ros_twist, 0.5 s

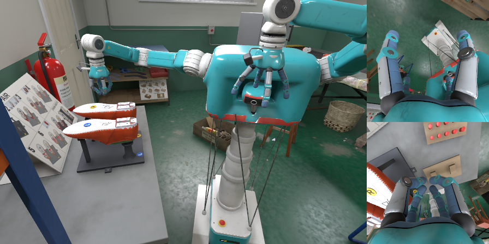R 125 -692 186, -1 0 -100, -72 69 1, 13, tips 0 -13 122, 13 0 123, 0 13 122, -13 0 123. L 350 -56 326, 0 0 -100, 0 -100 0, 126, tips 0 73 123, 73 0 123, 0 -73 123, -73 0 123. Base. Camera 911 -198 535, -85 -12 -51, -16 99 2

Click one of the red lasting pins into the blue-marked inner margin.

right_twist: {linear: {x: -0.183, y: -0.161, z: -0.135}, angular: {x: 0.02, y: 0.01, z: 0.31}}
right_gripper: {position: 0.015}
right_thumb: {thumb_x: 0.000, thumb_y: -0.003, thumb_z: 0.002}
right_index: {index_x: 0.004, index_y: 0.000, index_z: 0.003}
right_middle: {middle_x: 0.000, middle_y: 0.004, middle_z: 0.003}
right_ring: {ring_x: -0.002, ring_y: 0.000, ring_z: 0.004}
left_twist: {linear: {x: -0.001, y: 0.000, z: 0.000}, angular: {x: 0.00, y: 0.00, z: 0.00}}
left_gripper: {position: 0.126}
left_thumb: {thumb_x: 0.000, thumb_y: 0.000, thumb_z: 0.000}
left_index: {index_x: 0.000, index_y: 0.000, index_z: 0.000}
left_middle: {middle_x: 0.000, middle_y: 0.000, middle_z: 0.000}
left_ring: {ring_x: 0.000, ring_y: 0.000, ring_z: 0.000}
cmd_vel: {linear: {x: 0.000, y: 0.000}, angular: {z: 0.000}}
